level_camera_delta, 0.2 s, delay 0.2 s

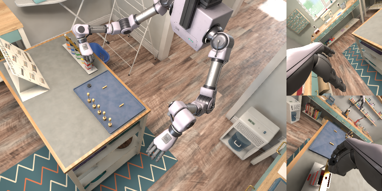R -283 1158 1102, 0 100 0, 54 0 -84, 26, tips 14 25 125, 22 66 125, 5 66 126, -11 40 66, -27 38 59. L 165 1000 393, 0 100 0, 81 0 59, 96, tips 15 12 123, 26 -105 124, 5 -106 125, -16 -106 122, -40 -102 103. Base. Camera 1292, 7 82 57, 100 -9 0

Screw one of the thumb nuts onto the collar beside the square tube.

R500501502500500500483t501513497i500497499m500494498r500500495l500500497 L500500500 B500500500
